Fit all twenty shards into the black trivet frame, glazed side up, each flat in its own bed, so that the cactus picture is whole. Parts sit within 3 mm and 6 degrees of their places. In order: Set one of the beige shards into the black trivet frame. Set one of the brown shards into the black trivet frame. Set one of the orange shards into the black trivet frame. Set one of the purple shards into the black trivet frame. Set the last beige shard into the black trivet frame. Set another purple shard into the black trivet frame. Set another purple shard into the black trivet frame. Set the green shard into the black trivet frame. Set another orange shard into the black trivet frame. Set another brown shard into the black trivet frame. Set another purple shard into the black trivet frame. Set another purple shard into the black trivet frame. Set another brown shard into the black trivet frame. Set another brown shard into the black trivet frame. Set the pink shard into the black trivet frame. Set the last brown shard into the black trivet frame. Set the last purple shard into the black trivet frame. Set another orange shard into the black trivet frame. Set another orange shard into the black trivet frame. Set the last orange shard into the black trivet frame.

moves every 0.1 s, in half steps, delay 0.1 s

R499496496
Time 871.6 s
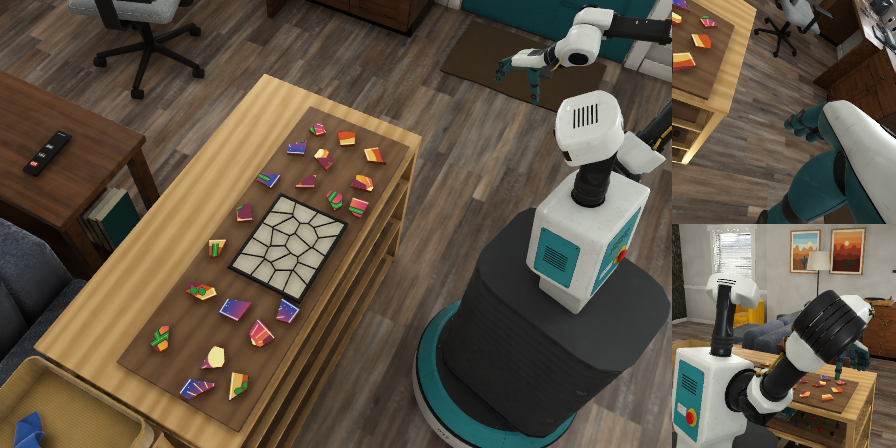C557 R624782534500600500429500571096t515488623i521606624m504606625r487607622l472604602e717721498

R499494496
R501486496e506494503
R501474496502500500500e506482501
R501464496e506468501
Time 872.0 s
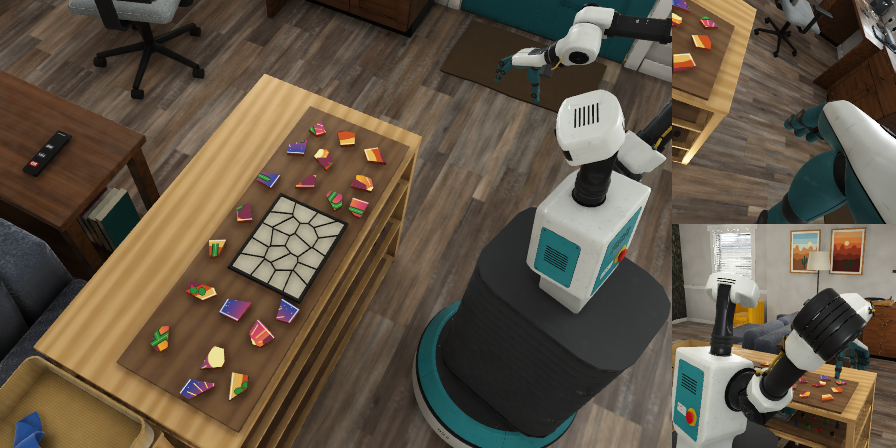C557 R624781534500600500429500571096t515488623i521606624m504606625r487607622l472604602e717720498

R501460496e502458500
R501452496e502452498
R499446496e503450494
R499448496e503454496
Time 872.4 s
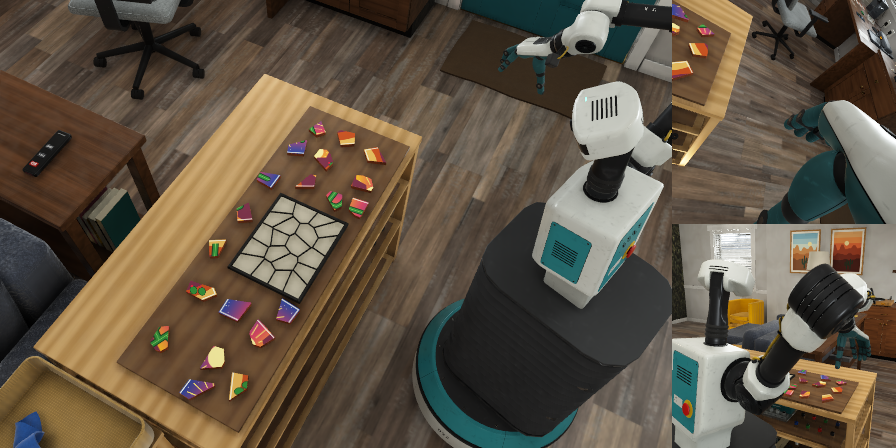C557 R624771534500600500429500571096t515488623i521606624m504606625r487607622l472604602e717710496

R498454498e502456500
R498458498e504456503
R498458498e502456502
R498456498e502458500
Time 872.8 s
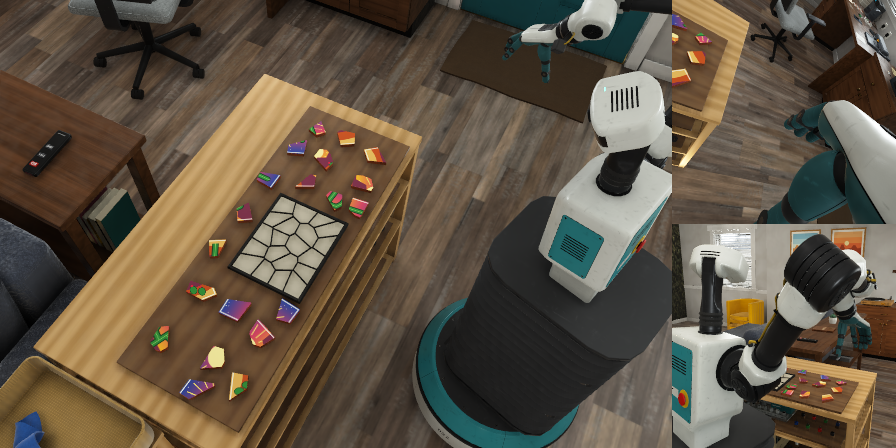C557 R624761534500600500429500571096t515488623i521606624m504606625r487607622l472604602e717699494

R498456498e502460500
R498460498e504460503
R498460498e503460505
R498462498e501460504
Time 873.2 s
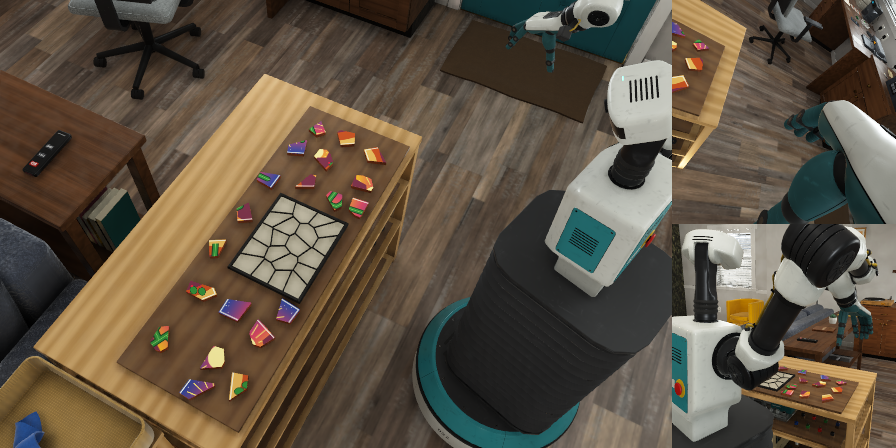C557 R624753534500600500429500571096t515488623i521606624m504606625r487607622l472604602e716689493

R496458499e502458502
R496458499e502458502
R496458497e504458503
R498456498e504458503
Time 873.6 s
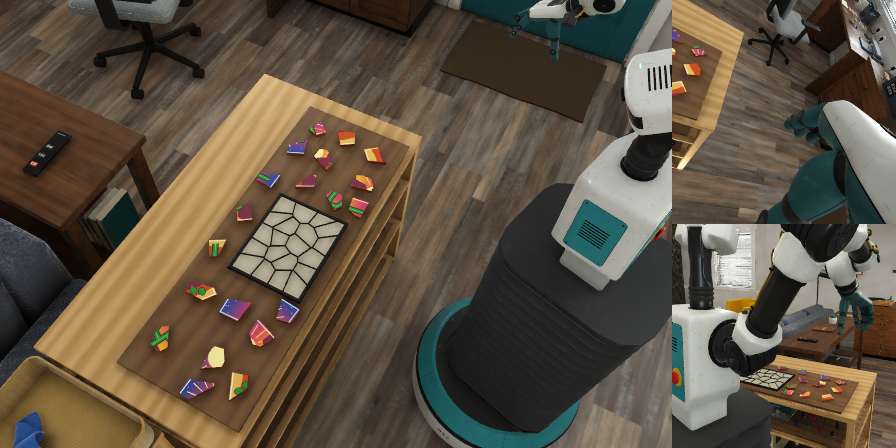C557 R624744534500600500429500571096t515488623i521606624m504606625r487607622l472604602e715679493

R498454498e504458503
R496456499e504458503
R496460499e501460506
R496458499e503460505
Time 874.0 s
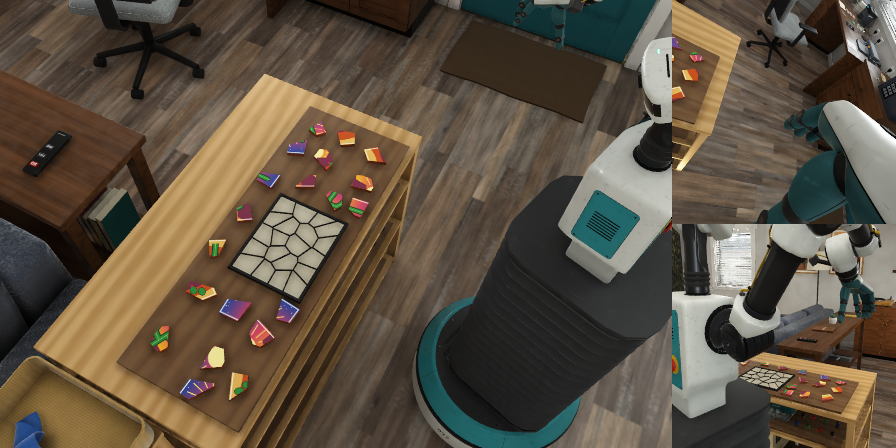C557 R624735534500600500429500571096t515488623i521606624m504606625r487607622l472604602e714669492

R498458498e503462505
R498458498e503460505
R496458497e503460507
R496456499e503460507
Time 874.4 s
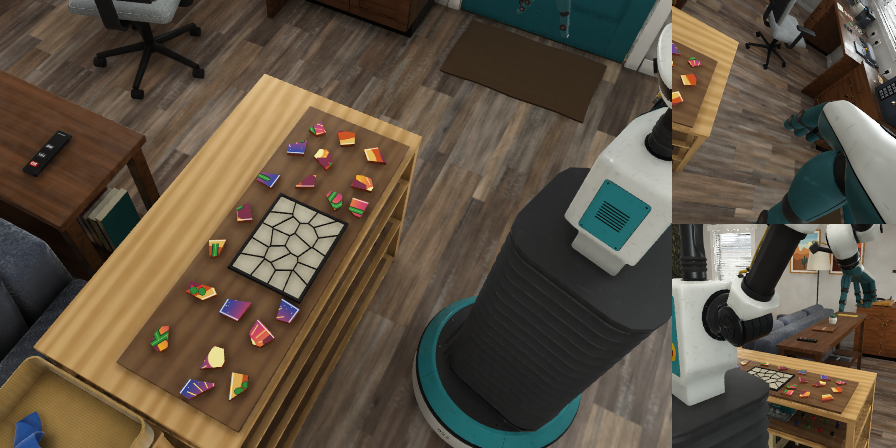C557 R624728534500600500429500571096t515488623i521606624m504606625r487607622l472604602e714659492

R496458499e503462507
R496462499e503462507
R498468500e502464511
R498476498e504474511
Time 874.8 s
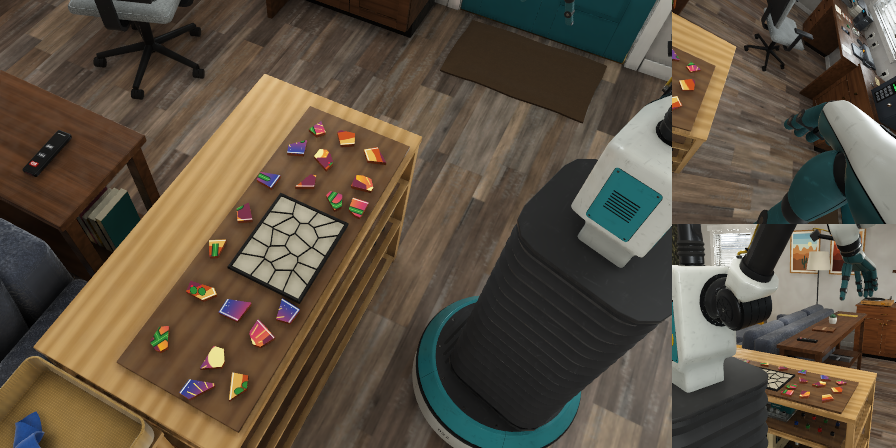C557 R624718534500600500429500571096t515488623i521606624m504606625r487607622l472604602e713650492

R496486497e505488509
hold
hold
hold
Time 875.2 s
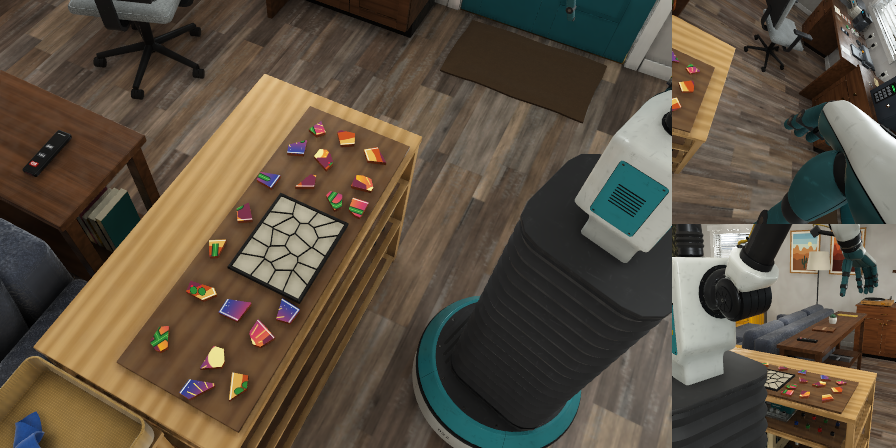C557 R624716534500600500429500571096t515488623i521606624m504606625r487607622l472604602e713645493

hold
hold
B500502503
B502509511
B503520524
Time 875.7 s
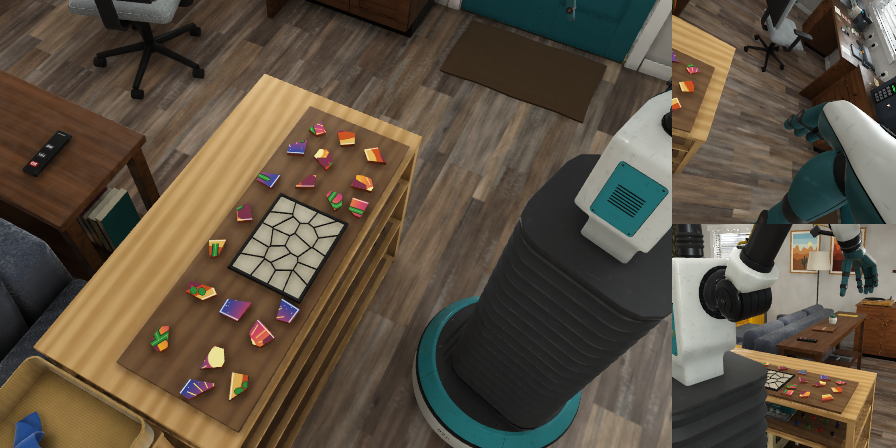C557 R624716534500600500429500571096t515488623i521606624m504606625r487607622l472604602e713645493

B504531538
R485496491500500498500 B505541551
B506548560
B507554567
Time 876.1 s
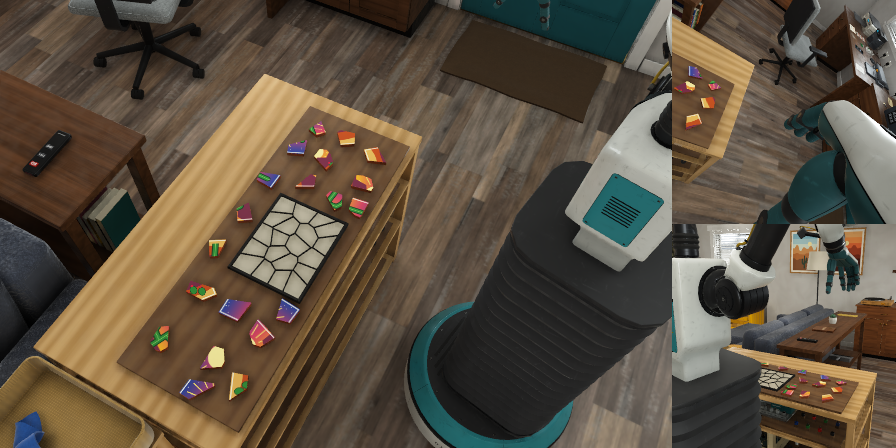C557 R602716523500600500422500562096t515488623i521606624m504606625r487607622l472604602e694644490

B507559572
B506559573
B506558573
B506555569
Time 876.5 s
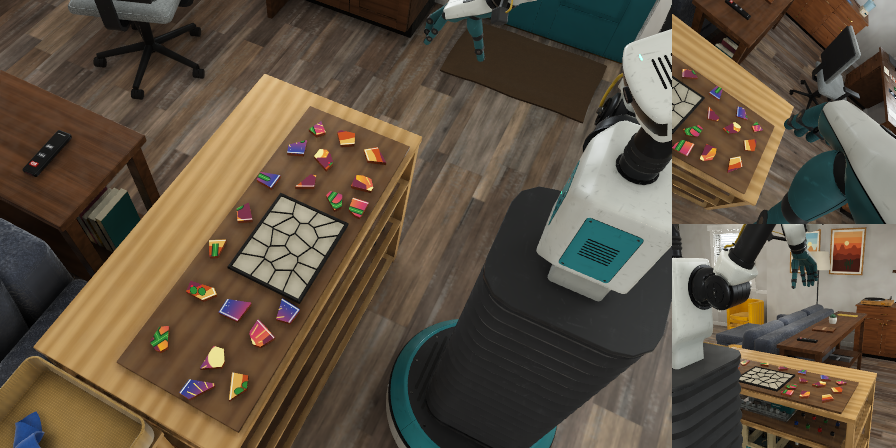C557 R562716494500600500410500544096t515488623i521606624m504606625r487607622l472604602e661645483

B506550562
B505542553
B505534543
R504496503 B504523529
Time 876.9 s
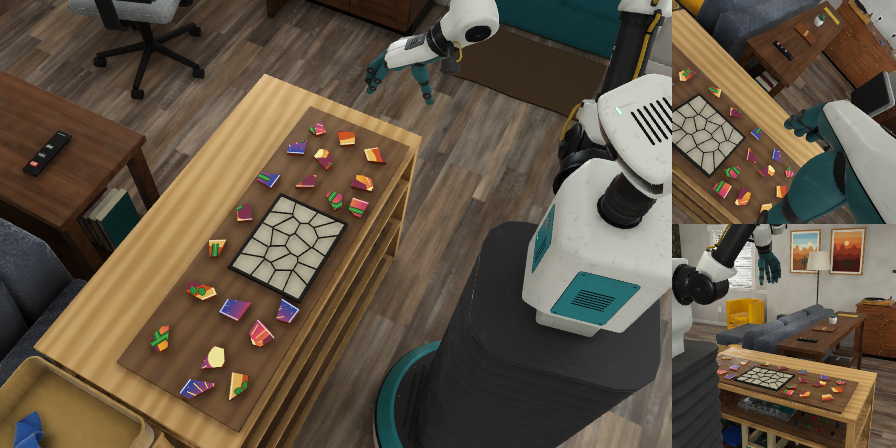C557 R534716461500600500404500526096t515488623i521606624m504606625r487607622l472604602e633646471

B502513516
B502505508
B506507512
B513514525
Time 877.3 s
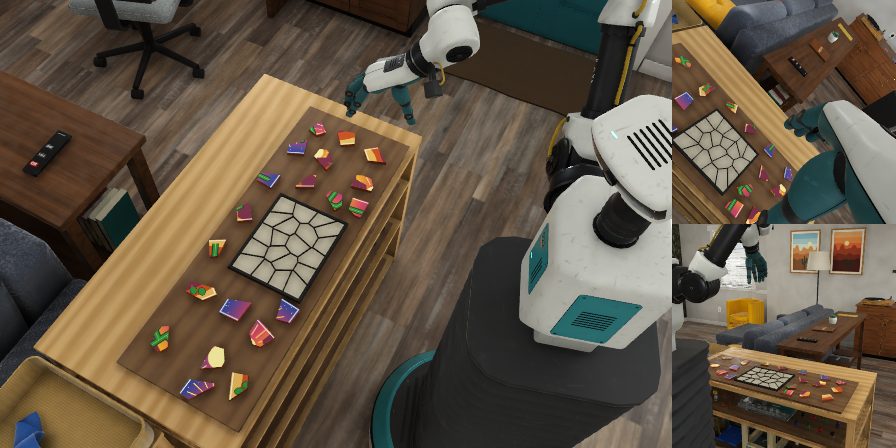C557 R526716450500600500402500521096t515488623i521606624m504606625r487607622l472604602e624646466

B521523539
B527531551
B531537560
B535541568
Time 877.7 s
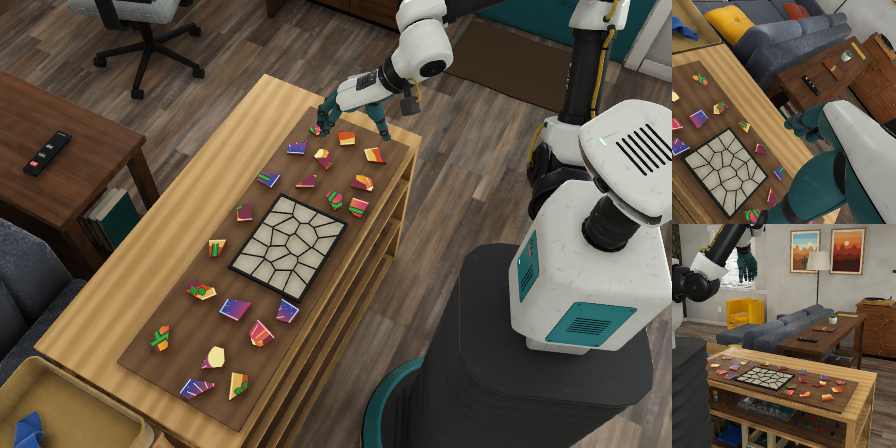C557 R513716439499600500401499512096t515488623i521606624m504606625r487607622l472604602e602644456

B537543572
B538545574
B537545574
B534541568
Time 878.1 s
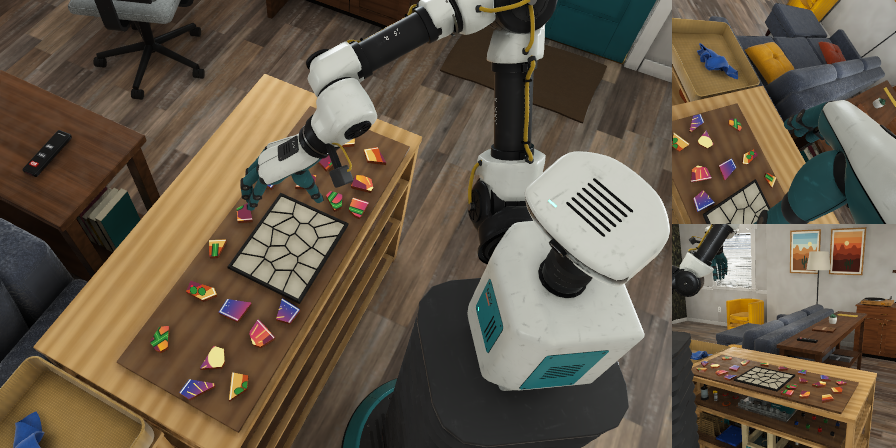C557 R478716395500600500401500488096t515488623i521606624m504606625r487607622l472604602e567645439

B531537562
B527531553
B522525542
B515517529
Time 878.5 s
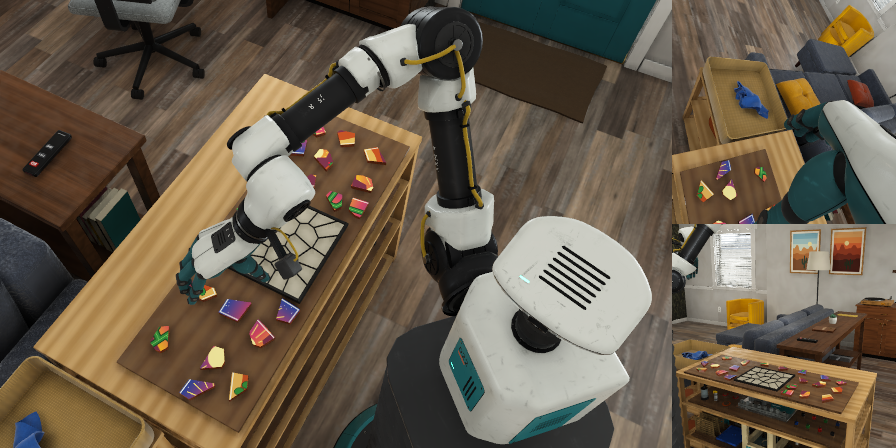C557 R461716359500600500404500471096t515488623i521606624m504606625r487607622l472604602e538646417

B508509516
hold
hold
hold
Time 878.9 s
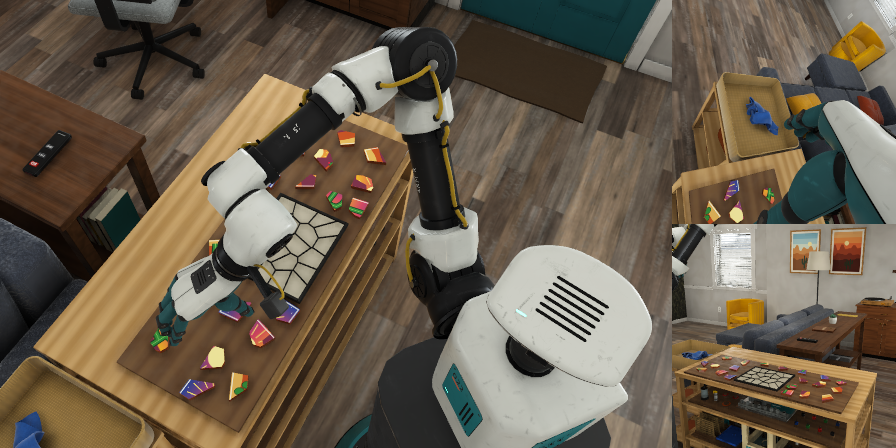C557 R456716343500600500407500464096t515488623i521606624m504606625r487607622l472604602e530646410

hold
hold
hold
hold
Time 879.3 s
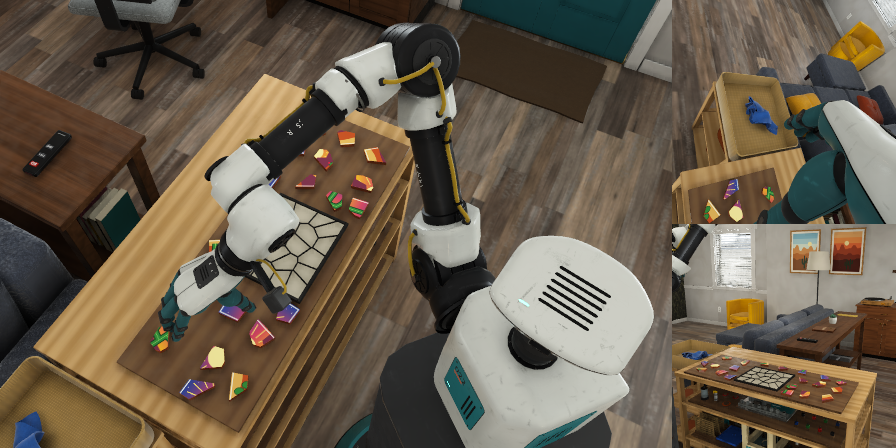C557 R456716345500600500407500464096t515488623i521606624m504606625r487607622l472604602e530645409

hold
hold
hold
hold
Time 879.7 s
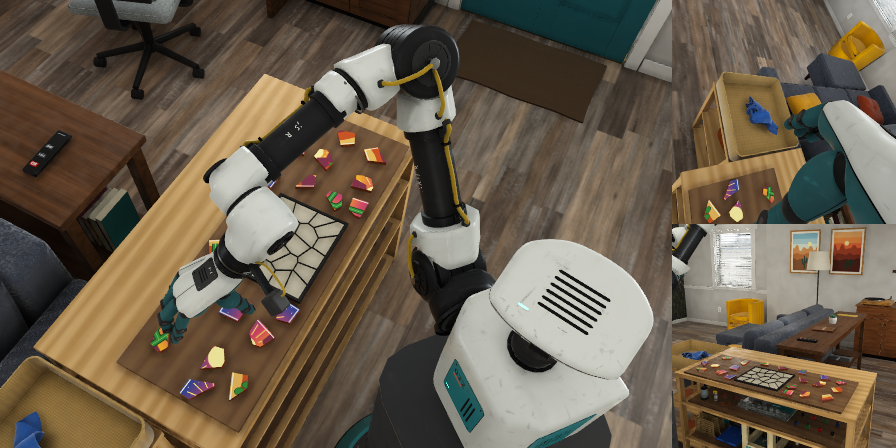C557 R456716344500600500407500464096t515488623i521606624m504606625r487607622l472604602e530646409

hold
R499498494498502500500
R499498492494504499500
R497498491490504496500
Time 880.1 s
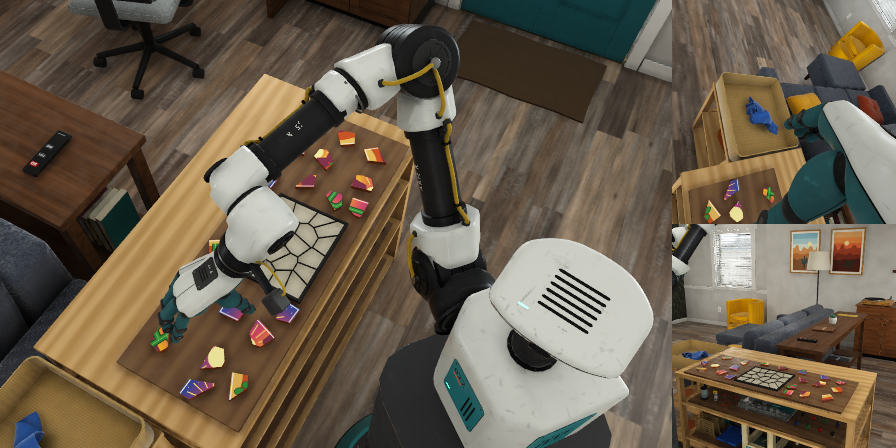C557 R456716344500600499407500464096t515488623i521606624m504606625r487607622l472604602e530645409

R498498489487506496500
R496498487483508495500
R496496485479510494500
R494494485477512494500
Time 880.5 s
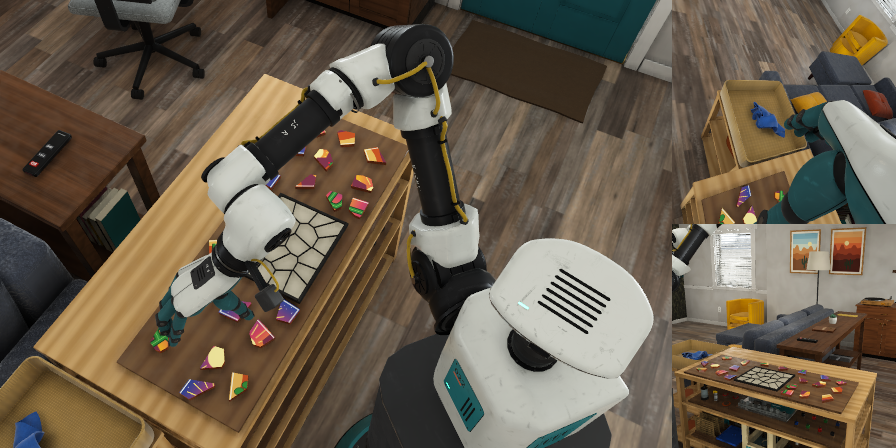C557 R456716342502599489405499469096t515488623i521606624m504606625r487607622l472604602e529648412

R493494483473512493500
R491494480469514491500
R491492480465516488500
R489490482464518486500
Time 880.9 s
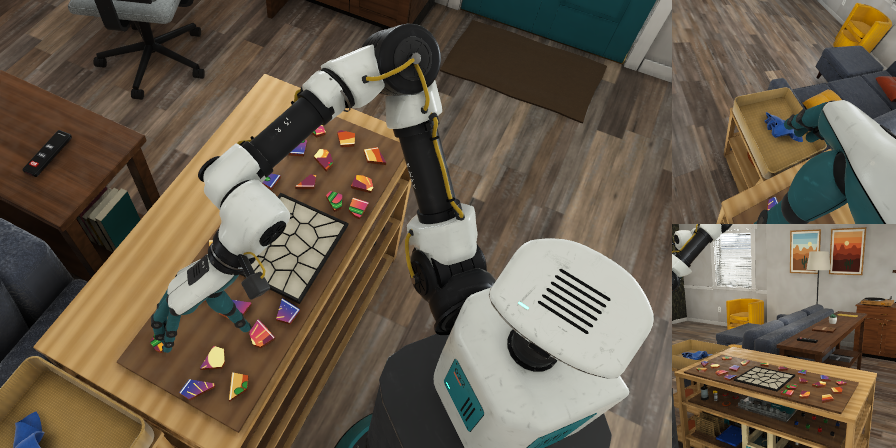C557 R454715338506595469402499478096t515488623i521606624m504606625r487607622l472604602e525653417

R487490482462520484500
R487488482458520483500
R485488481455522480500
R482486485451522478500
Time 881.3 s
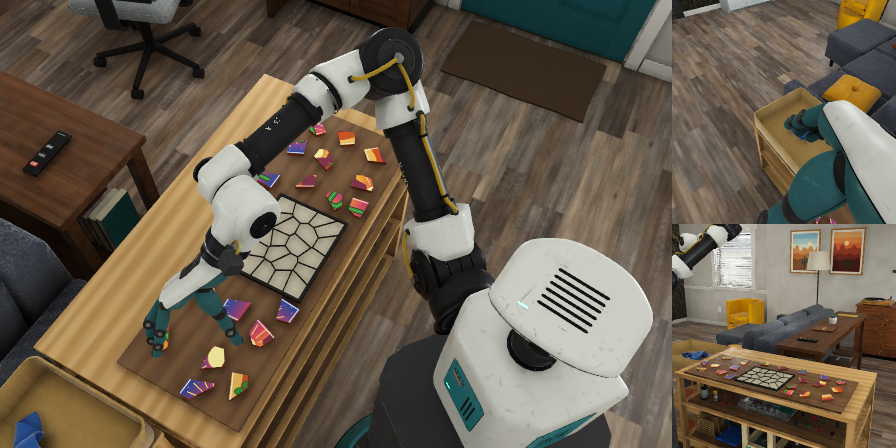C557 R452713334510581443401507491096t515488623i521606624m504606625r487607622l472604602e521662424

R480484486450524473500
R477482490448524471500
R475482494446526469500
R474484498445526466500
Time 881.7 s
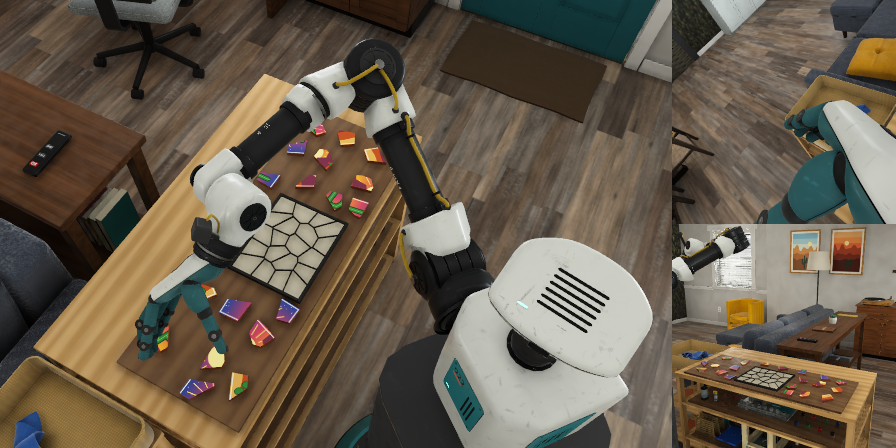C557 R447709331511552415403525503096t515488623i521606624m504606625r487607622l472604602e517675431

R471484501441526464500
R468486507442524462500
R466490510438524459500
R463494514436524457500
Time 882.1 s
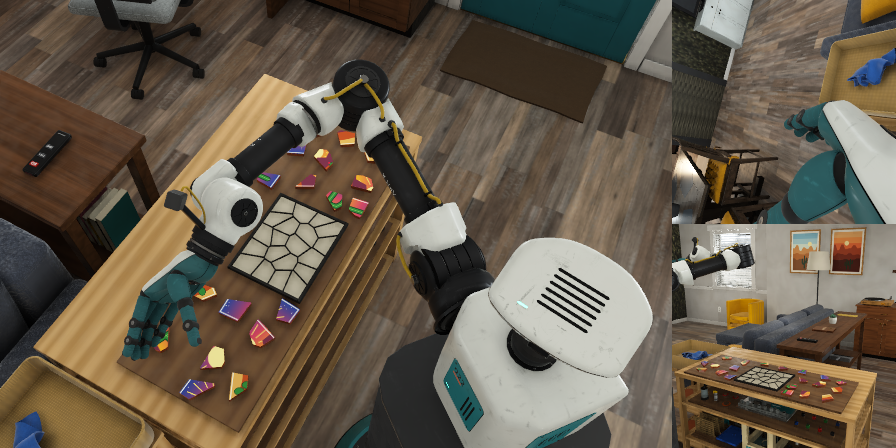C557 R441704331501510400415552504096t515488623i521606624m504606625r487607622l472604602e513692437

R462500520437522453500
R459504526435522451500
R459512530431522450500
R458520531432520448500
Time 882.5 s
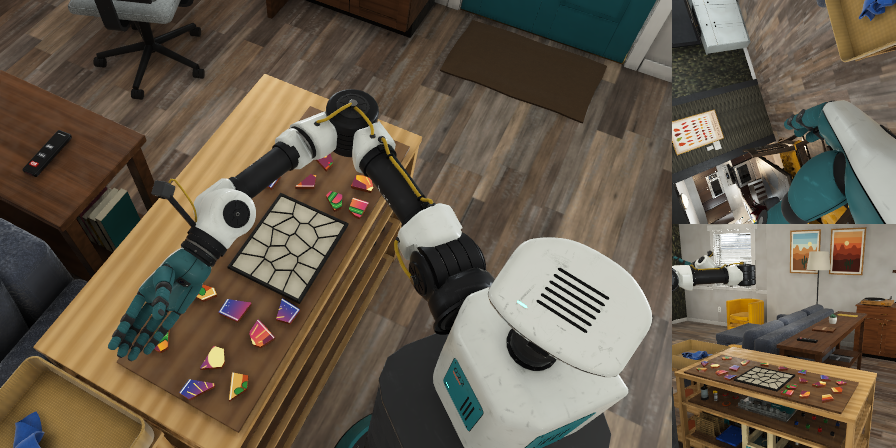C557 R431703337480466408437576485096t515488623i521606624m504606625r487607622l472604602e512713439

R460528532430518446500
R460536534428516445500
R462544534426514445500
R464554532426514445500
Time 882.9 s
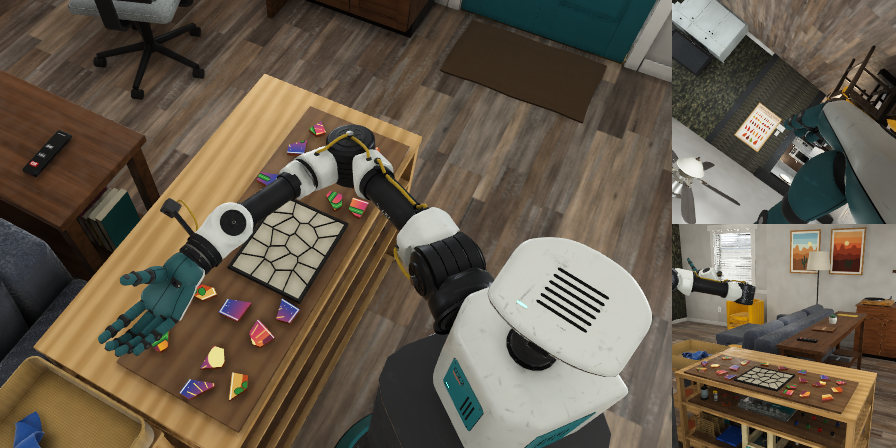C557 R422708346449439439465579450096t515488623i521606624m504606625r487607622l472604602e513735436

R469564529426512445500
R473572526424512445500
R476576522422510444500
R481582517424510447500
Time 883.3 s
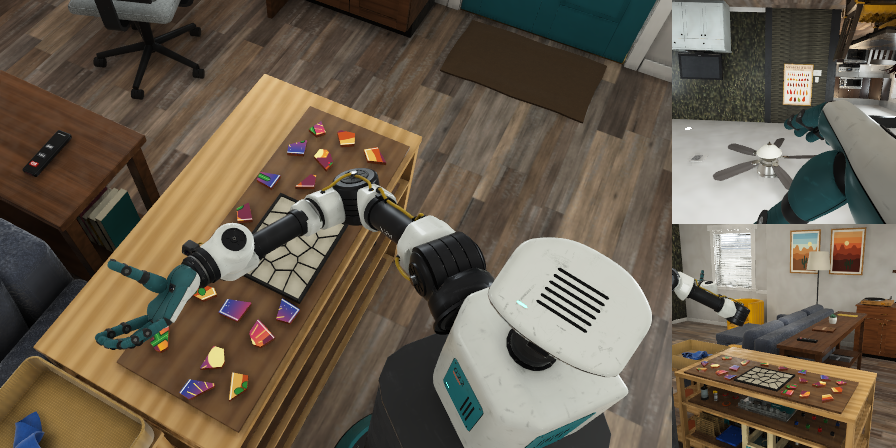C557 R414722355420444480486550415096t515488623i521606624m504606625r487607622l472604602e518757428

R486588510423510449500
R491592505423510449500
R496592497425508451500
R501596492423510451500
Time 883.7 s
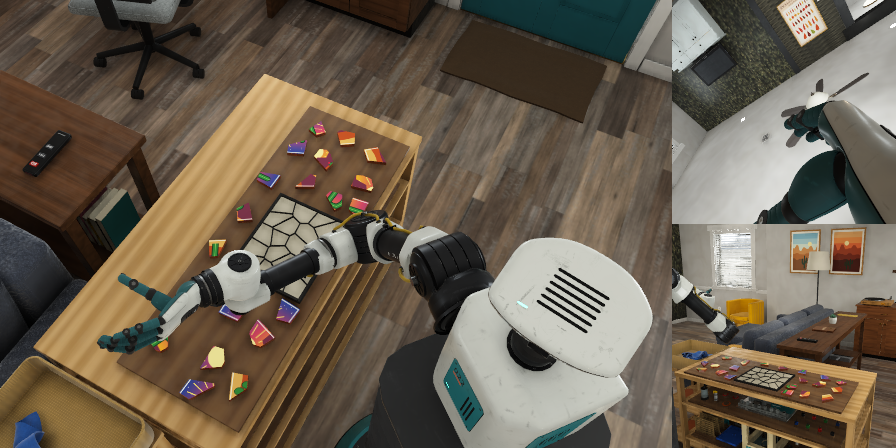C557 R410743360403477510490499401096t515488623i521606624m504606625r487607622l472604602e525775415

R506600487423512453500
R507598481425514453500
R510596479426516455500
R509600481425522453500
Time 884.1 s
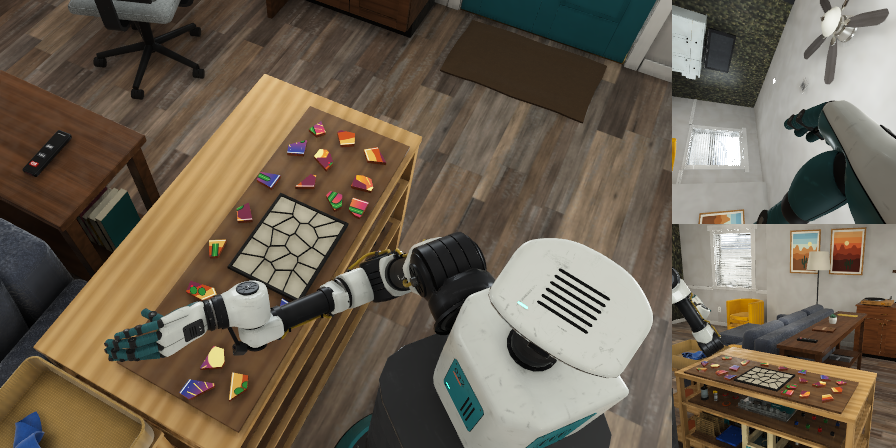C557 R411767359404522519472452417096t515488623i521606624m504606625r487607622l472604602e533788398

R506606489424530447500
R505596495432534448500
R504584503447536453500
R505568509460534459500
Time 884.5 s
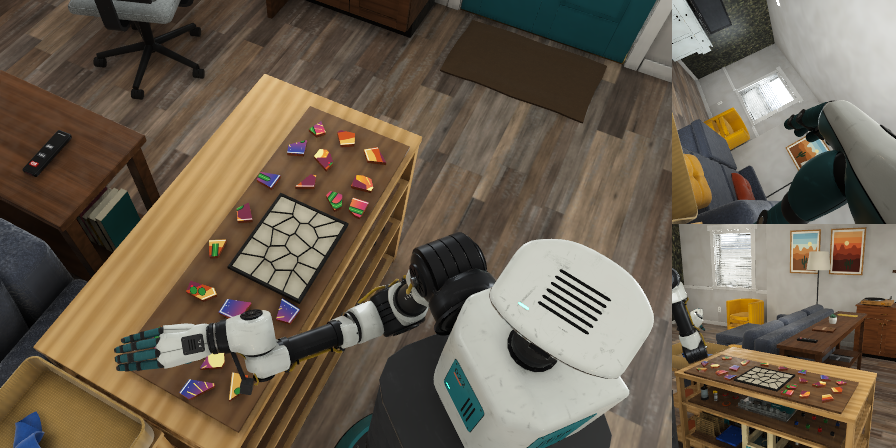C557 R413790356424564513437433460096t515488623i521606624m504606625r487607622l472604602e538793382

R506556511470532462500
R508550513477532466500
R510542512481530468500
R512536512483526471500
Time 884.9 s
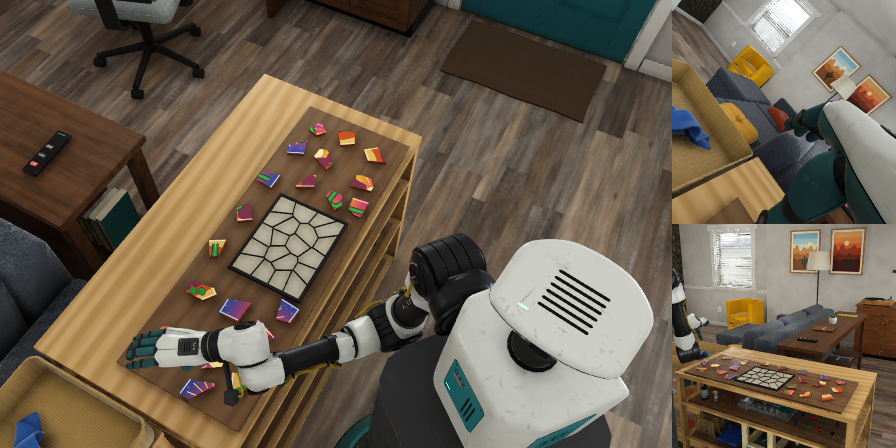C557 R415805359449585510414449494096t515488623i521606624m504606625r487607622l472604602e535794375

R514530511486526473500
R516528511488524474500
R515524507490522476500
R515520505491520478500
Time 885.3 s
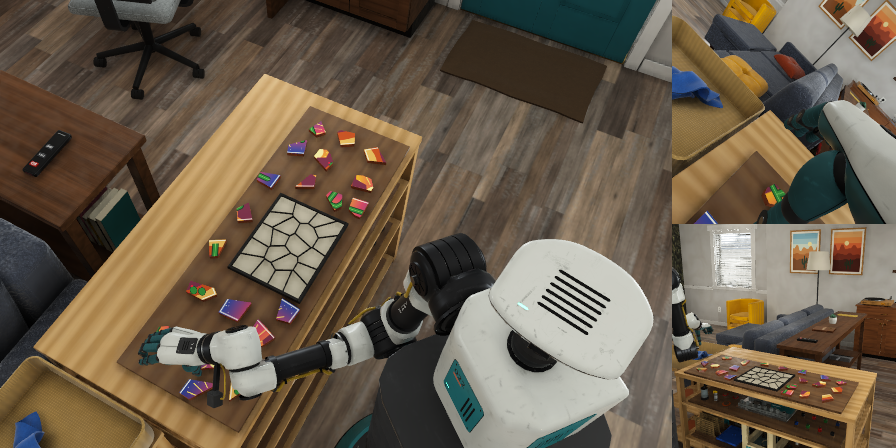C557 R418813361469595507407468516096t515488623i521606624m504606625r487607622l472604602e532794372

R518518503491520478500
R518514503493518481500
R518512503493516483500
R516510501494514485500
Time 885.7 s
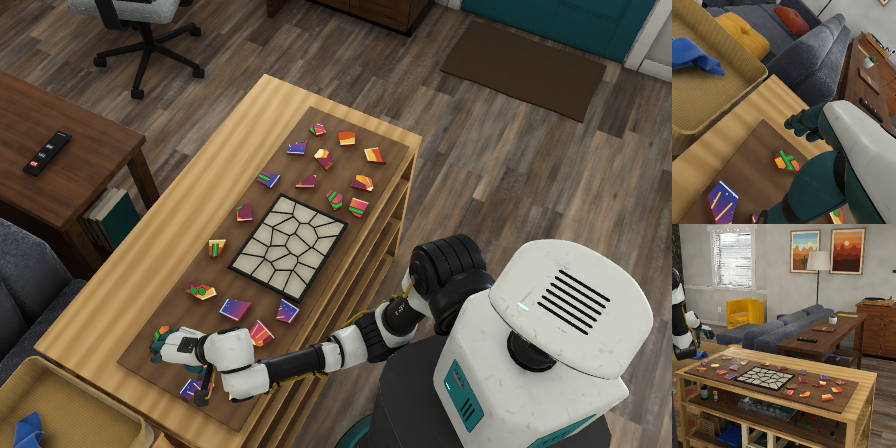C557 R422818362485599504406485531096t515488623i521606624m504606625r487607622l472604602e529794369

R514506500496512487500
R512504500496512489500
R512504500498510489500
R510502500499506492500
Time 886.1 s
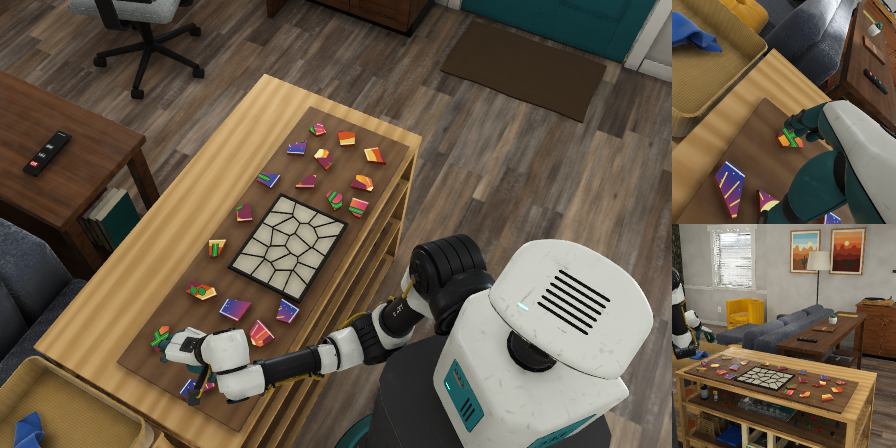C557 R426821363495600501409495541096t515488623i521606624m504606625r487607622l472604602e527793368

R506500499499504496500
R504498499498504498500
R504498499
hold
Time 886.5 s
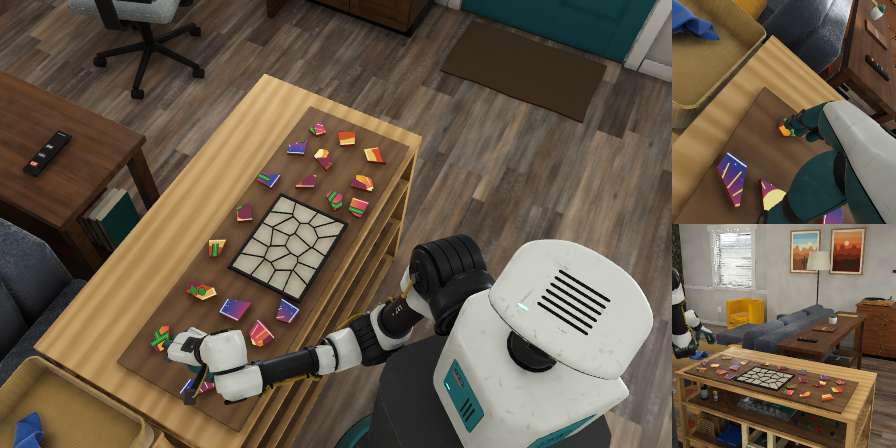C557 R427822363499600500410499544096t515488623i521606624m504606625r487607622l472604602e526793368

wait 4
R503494496
hold
hold
hold
